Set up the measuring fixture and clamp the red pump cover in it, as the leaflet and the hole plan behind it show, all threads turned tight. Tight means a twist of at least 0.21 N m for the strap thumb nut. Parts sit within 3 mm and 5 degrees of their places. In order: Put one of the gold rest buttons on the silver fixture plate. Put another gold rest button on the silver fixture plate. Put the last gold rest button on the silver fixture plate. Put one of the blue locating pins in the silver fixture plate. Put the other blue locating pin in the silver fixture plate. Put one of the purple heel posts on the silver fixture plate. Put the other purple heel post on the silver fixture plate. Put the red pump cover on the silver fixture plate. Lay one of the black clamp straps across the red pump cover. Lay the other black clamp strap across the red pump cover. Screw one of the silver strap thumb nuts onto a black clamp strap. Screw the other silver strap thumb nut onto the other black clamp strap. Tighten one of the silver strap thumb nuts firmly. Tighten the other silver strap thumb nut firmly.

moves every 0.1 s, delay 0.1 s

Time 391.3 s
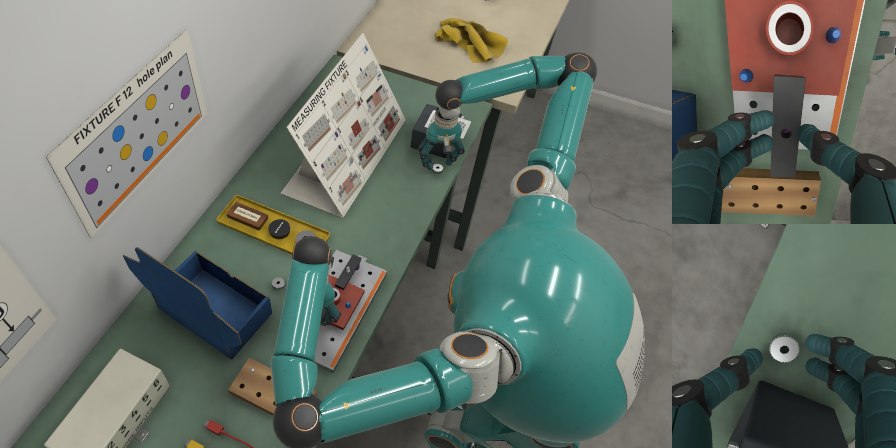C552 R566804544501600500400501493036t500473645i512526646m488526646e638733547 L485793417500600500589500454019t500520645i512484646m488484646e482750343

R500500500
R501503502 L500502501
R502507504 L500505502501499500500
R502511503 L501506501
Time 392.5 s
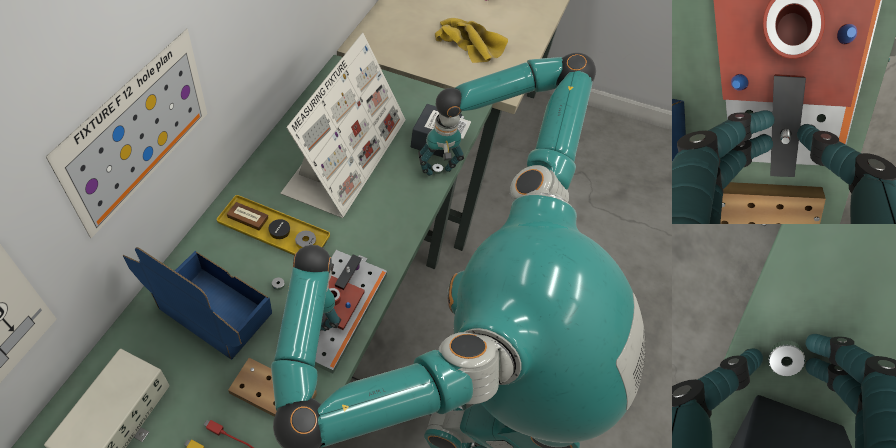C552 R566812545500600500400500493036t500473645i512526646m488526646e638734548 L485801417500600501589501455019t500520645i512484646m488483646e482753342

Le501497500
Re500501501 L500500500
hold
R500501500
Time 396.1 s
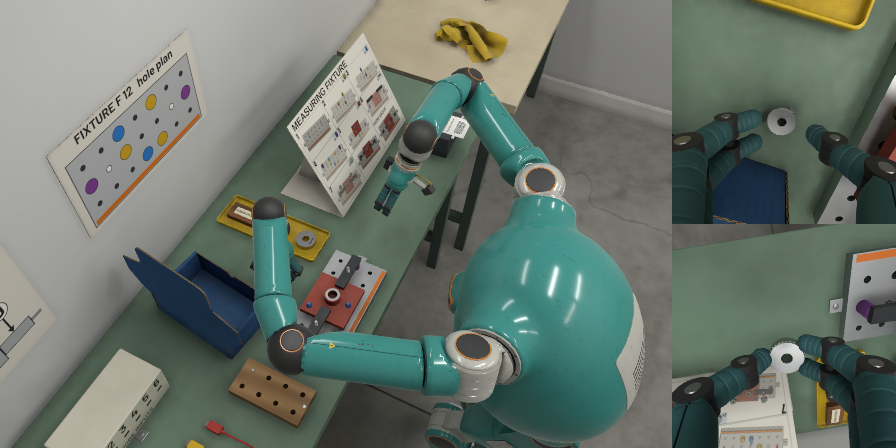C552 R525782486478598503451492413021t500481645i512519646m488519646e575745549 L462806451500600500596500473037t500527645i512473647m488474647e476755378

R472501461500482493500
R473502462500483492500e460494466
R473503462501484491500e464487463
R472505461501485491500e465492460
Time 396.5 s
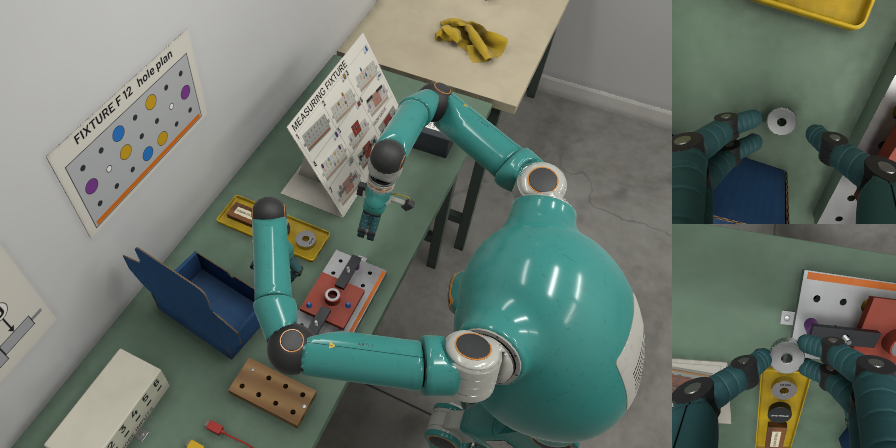C552 R513783469489599499475497403021t500481645i512519646m488519646e554745535 L462806451500600500596500473037t500527645i512473647m488474647e476755378

R474510463501489492500
R477512468501493495500
R486516480500496498500
R494516491
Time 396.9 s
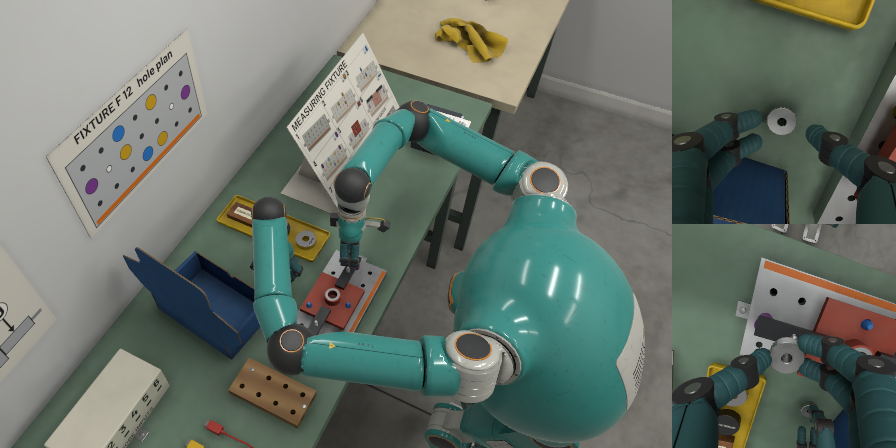C552 R502789453500600500491500400021t500482645i512519646m488519646e539745516 L462806451500600500596500473037t500527645i512473647m488474647e476755378

R498510498
hold
hold
R501503501498500500500 L500508499
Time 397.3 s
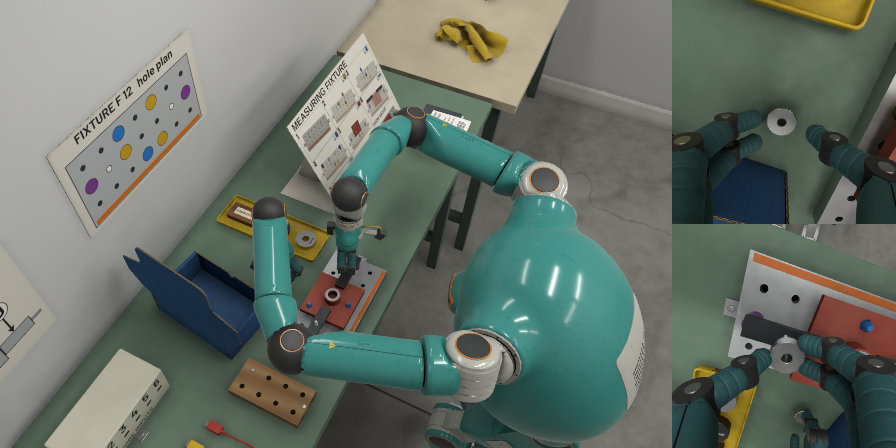C552 R502791452500600500491500400021t500482645i512519646m488519646e539747516 L462806451500600500596500473037t500527645i512473647m488474647e476755378

R501507501497500500500 L499516500
R500507501 L499517500
R500505501 L500513500
R500504500 L501507500
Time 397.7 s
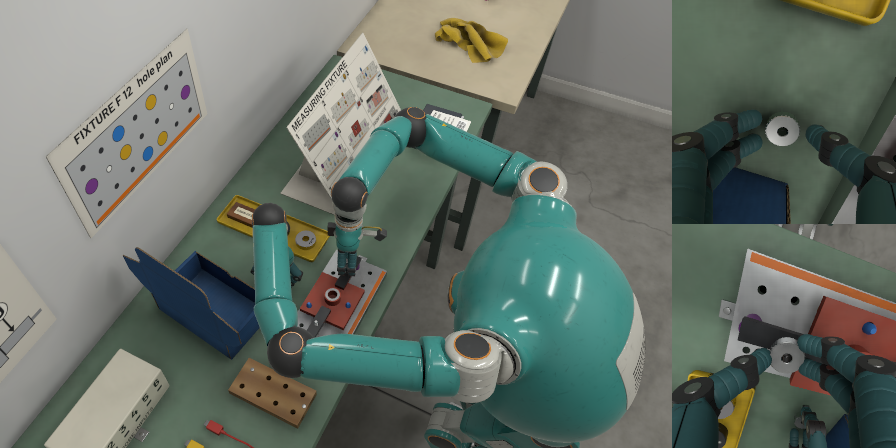C552 R502794453500600497491497400021t500482645i512519646m488519646e540749517 L461811451500600500596500473037t500527645i512473647m488474647e476758378

R500504500
R500504500
R500504500
R500503500
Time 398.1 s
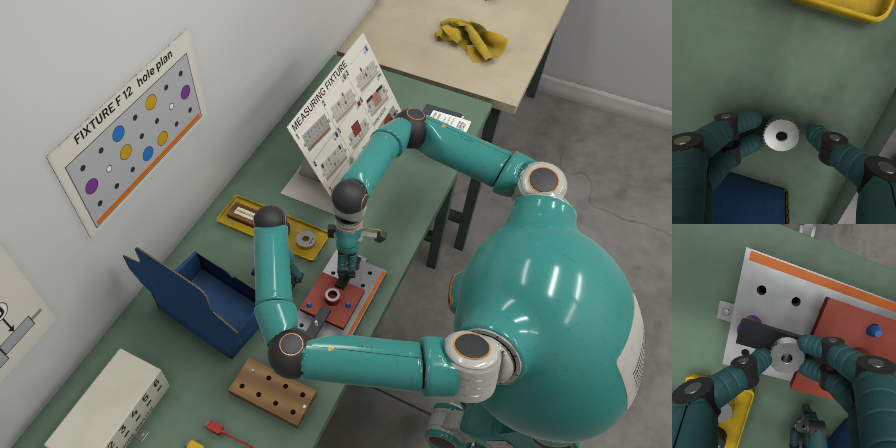C552 R502796453500600497491497400021t500482645i512519646m488519646e540750518 L462813451500600500596500473037t500527645i512473647m488474647e476759378

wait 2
Lt500496500i500505500m500505500
hold
Lt500496500i500505500m500505500
Lt500496500i500505500m500505500
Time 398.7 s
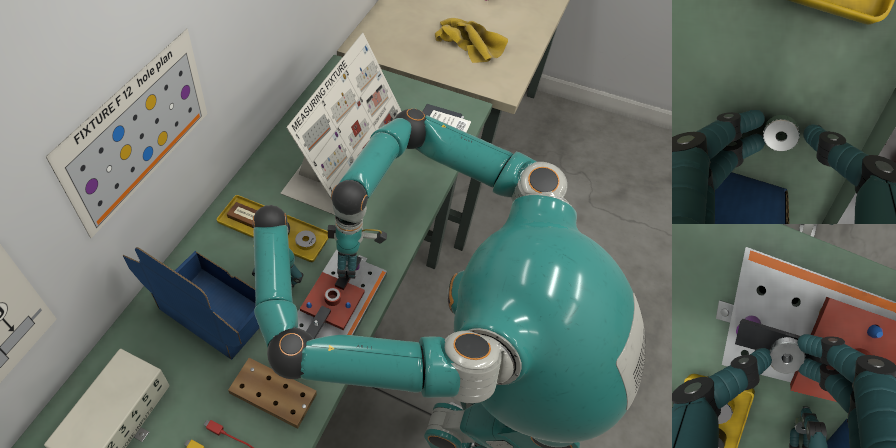C552 R502796453500600497491497400021t500482645i512519646m488519646e540750518 L462813451500600500596500473030t500524645i512477647m488478647e476759378

Lt500496500i500505500m500505500
Lt500496500i500505500m500505500
Lt500501500i500505500m500500499
Lt500498499i500502499m500502499
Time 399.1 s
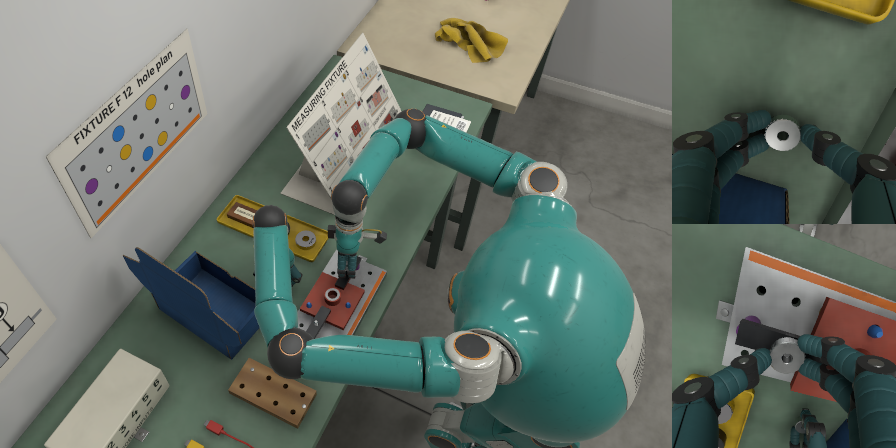C552 R502796453500600497491497400021t500482645i512519646m488519646e540750518 L462813451500600500596500473023t500521645i512481647m488481647e476759378

Lt500492497i500505498m500506498
L499499500t500487496i500507497m500509498
L500494500t500490497i500506498m500507498
L501485500501499501500
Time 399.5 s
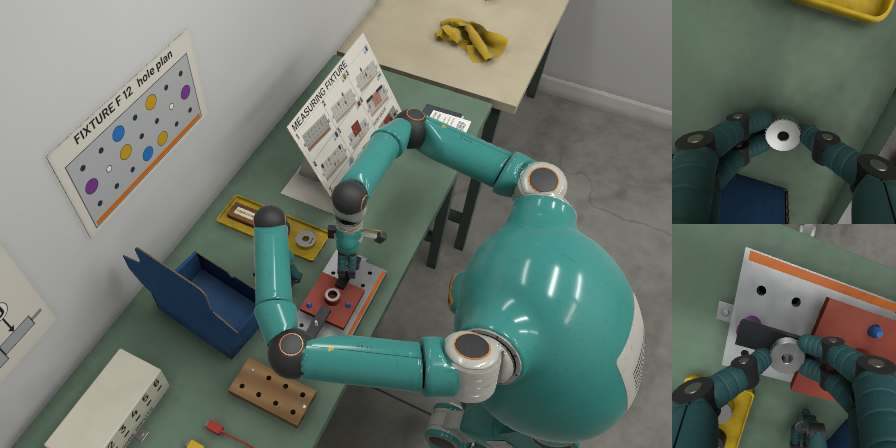C552 R502796453500600497491497400020t500482645i512519646m488519646e540750518 L461812451500600500596500473021t500520645i512482647m488482647e476758378

L503474497501496501500i500507498
L505465492500493500500m500508497e501479492
L512463482500488499500
L520465473500484500500t500490496i500508497m500509497
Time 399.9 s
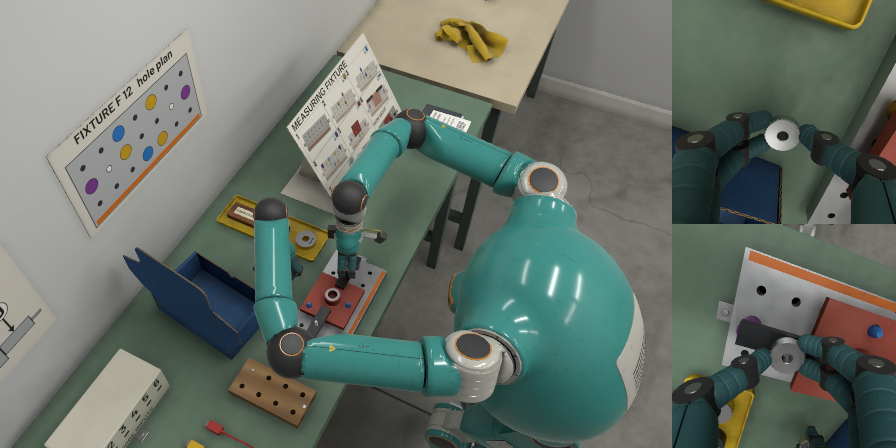C552 R502796453500600497491497400020t500482645i512519646m488519646e540750518 L463800449499600500598501480021t500520645i512482647m488482646e476751373

L526473464500482500500t500488496i500509497
L529479460500482500500m500510497
L530486457499482499500
L530491458499482499500
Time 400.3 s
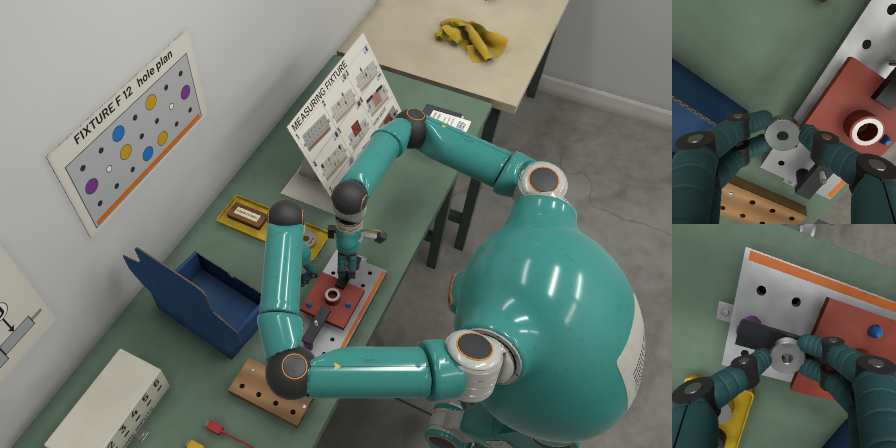C552 R502796453500600497491497400020t500482645i512519646m488519646e540750518 L475789433499600501600501507021t500520645i512482647m488482646e478746356

L526500463500485499500
L520507471500490499500
L512513483500494499500
L505516493e502502491
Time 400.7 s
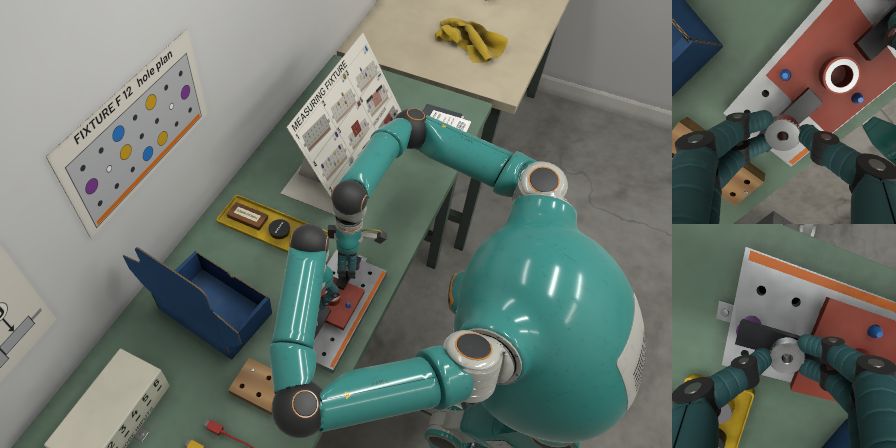C552 R502796453500600497490497400020t500482645i512519646m488519646e540750518 L484789419499600500597501525021t500520645i512482647m488482646e482744345

L501511498e502501497
L500503500
hold
hold
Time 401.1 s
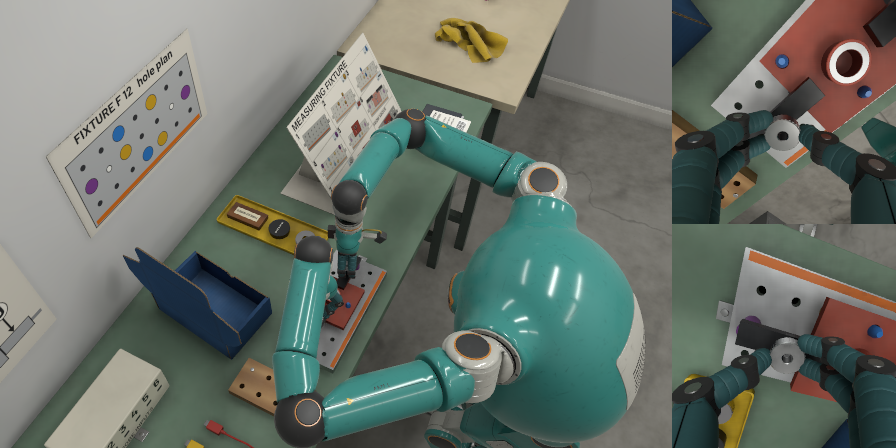C552 R502796453500600497491497400020t500482645i512519646m488519646e540750518 L486793417500600500596500527021t500520645i512482647m488482646e483745342

L499502500498500500500
L499504500497500501500
L499504501
L499504500
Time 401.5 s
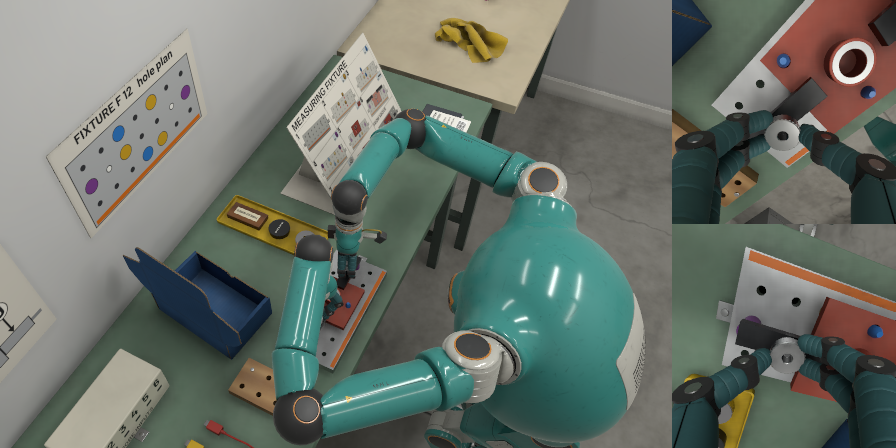C552 R502796453500600497491497400020t500482645i512519646m488519646e540750518 L486794417499600498596502527021t500520645i512482647m488482646e482746344

L499505500
L500505500
L500504500
L500504500
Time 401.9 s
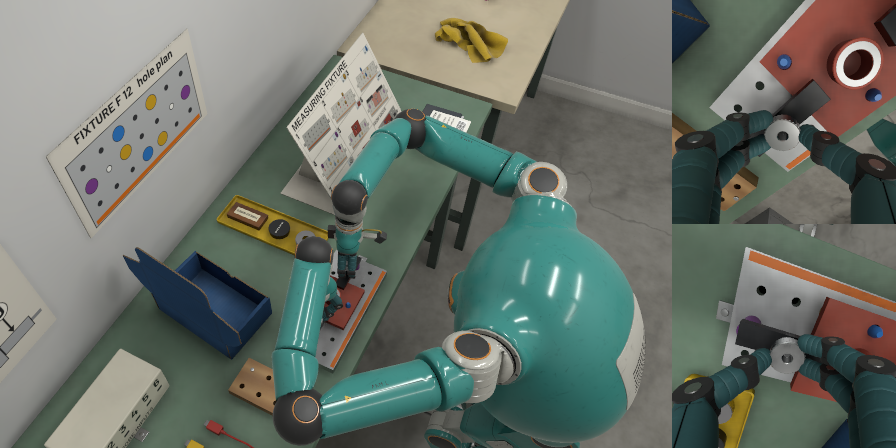C552 R502796453500600497491497400020t500482645i512519646m488519646e540750518 L485796417499600498596502527021t500520645i512482647m488482646e482746344

hold
hold
L500500500501508499500
R500501500500501500500 L501500500502518499500
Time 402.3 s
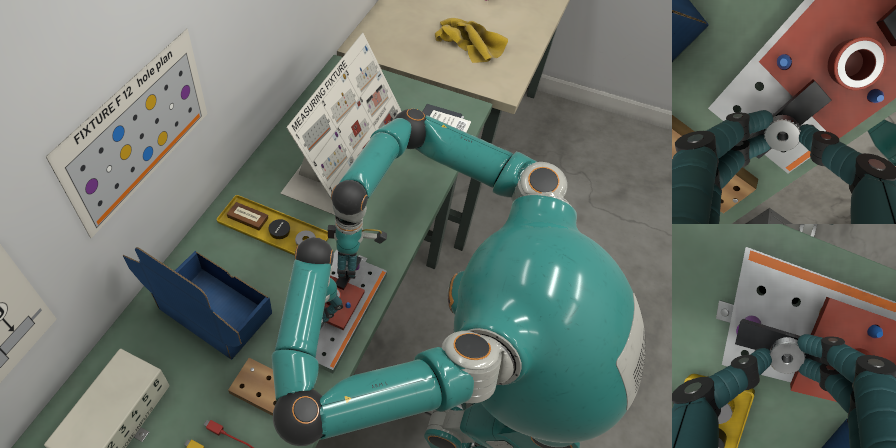C552 R502796453500600497491497400020t500482645i512519646m488519646e540750518 L485797417499600498597501523021t500520645i512482647m488482646e482747343

R500500499501508500500 L501500500501533499500
R500500499503517499500 L501500500500546499500
R500500499502532499500e499492496 L500500500500552499500e499502499
R501500499501545500500 L500500499500553500500
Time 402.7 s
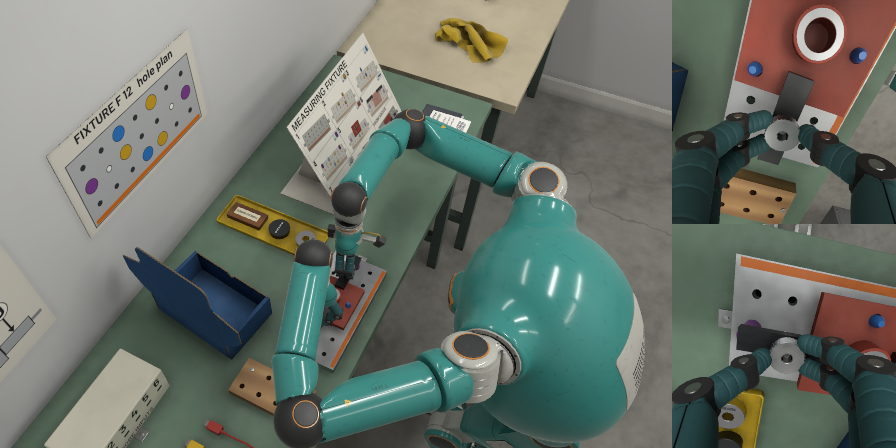C552 R502796453501600500464500407020t500481645i512519646m488519646e539748516 L485797417500600500593500462021t500520645i512482647m488482646e482748343

R501501499500551501500 L500500500500553500500
R500500499500552500500 L500500500499553499500
R500500499500552500500e500493498 L500500500499554499500
R500501499500553500500 L499501500500554500500
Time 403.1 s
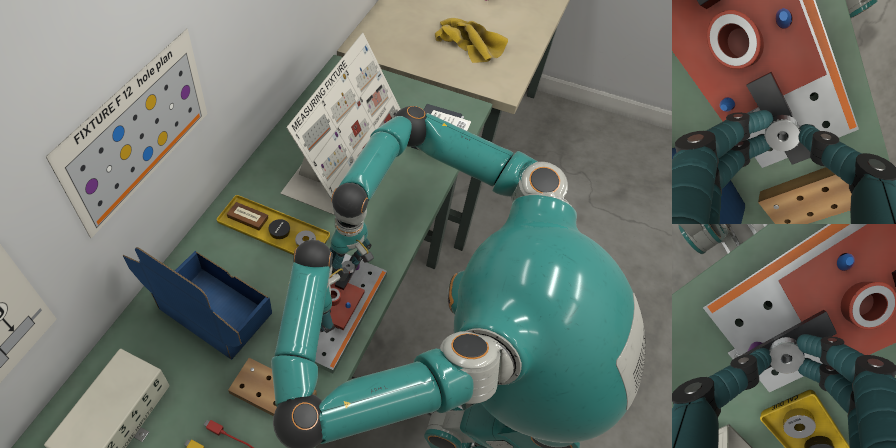C552 R502796452500600500409500458020t500481645i512519646m488519646e539746516 L485797417500600500538500407021t500520645i512483647m488482646e482750343

R500501499500553500500 L499501500500553500500e500501500
R500500499500552500500 L499500500500553500500
R500500499500552500500 L499500500500553500500
R499501499500552500500e501492499 L499501501499554500500
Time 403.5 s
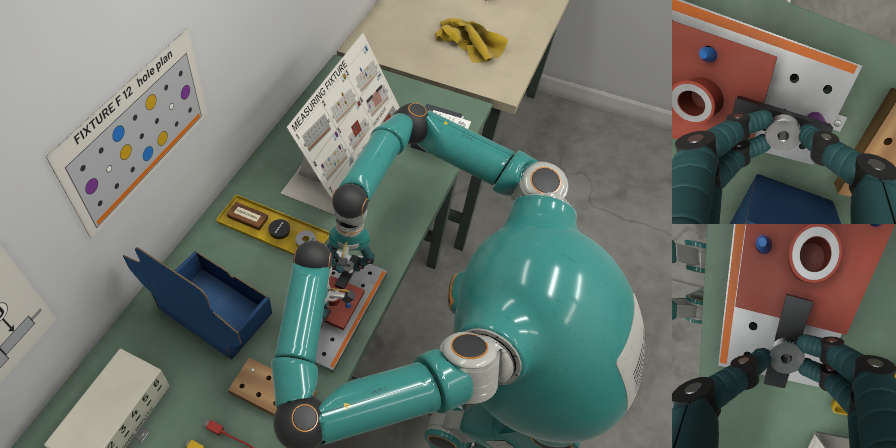C552 R502796452500600500406500534020t500481645i512519646m488519646e540744516 L485797417500600500460500408021t500520645i512483647m488482646e482751342

R499501499500553500500 L499500501499554500500
R499501499500553500500 L499500501499553499500
R499501499500552500500 L499501501500553499500
R499501500500552500500e501491498 L499500501500553500500e500501500
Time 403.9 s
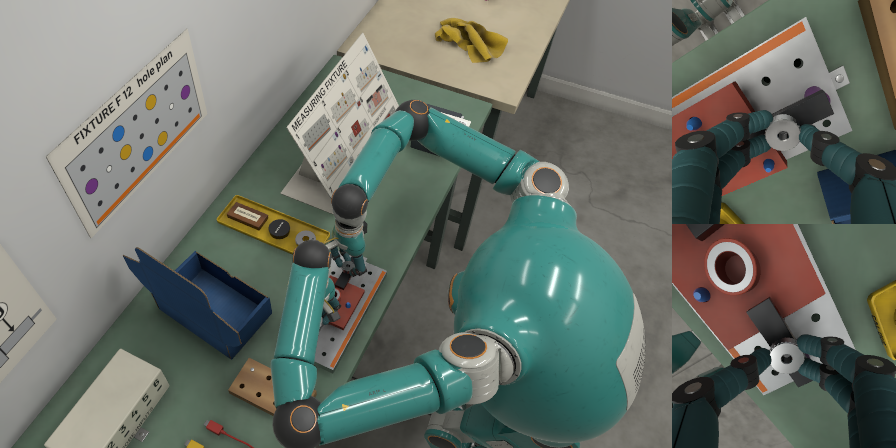C552 R502796452500600500450500586020t500481645i512519646m488519646e540742516 L485797417500600500410500456021t500520645i512483647m488482646e481753343

R499501500500552500500 L500500501500553500500
R499501500500549500500 L500501502500554500500
R500501500500531500500 L500501502500554500500
L500500502499553500500
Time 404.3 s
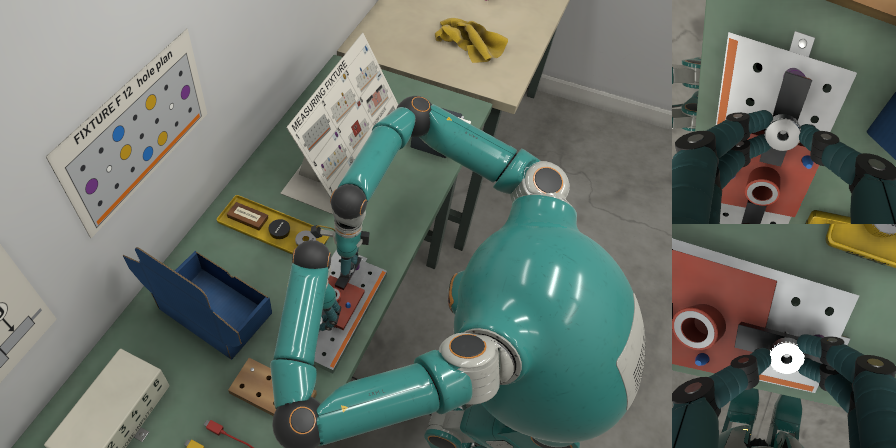C552 R502796452500600500519500598020t500481645i512519646m488519646e541738515 L485797417500600500406500534021t500520645i512482647m488482646e481755344

L500500502499553500500
L501500502500554500500e499503502
L501501502500554500500i500510496m500509497
L501500501500550499500
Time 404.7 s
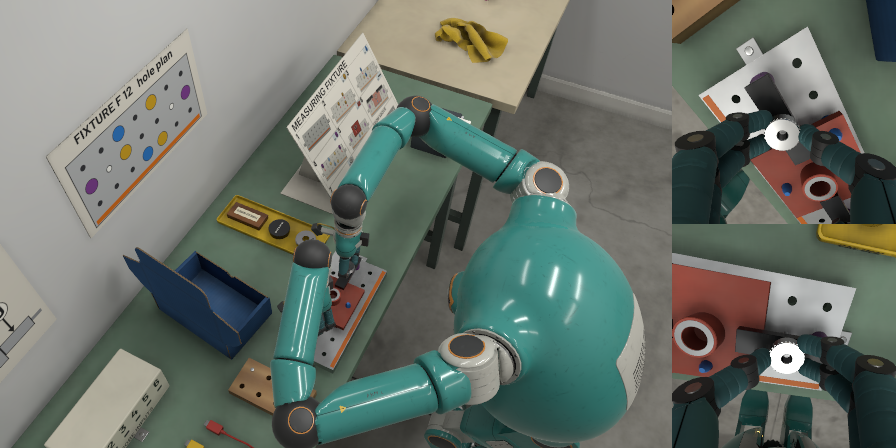C552 R502796452500600500523500597020t500481645i512519646m488519646e541738515 L485797417499600500468500595021t500520645i512482647m488482646e480757345

L501500501500531499500
L501500501500511500500
hold
hold
